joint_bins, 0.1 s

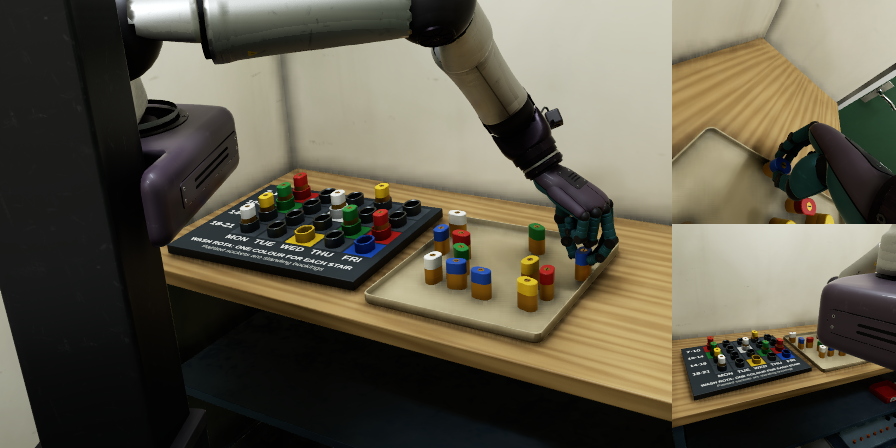R joints 76 90 50 67 68 -67 -59, 388 -518 52, 0 0 -100, -42 -91 0, 14, tips 15 32 124, 23 61 125, 6 62 124, -10 40 62, -21 39 56. Torso joints 913. Camera -842 -457 629, 90 22 -39, 20 -98 -9

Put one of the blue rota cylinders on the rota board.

130 121 132 135 131 123 128 0 128 128 128 128 128 128 128 128 128 128 128 127 128 128 128 127
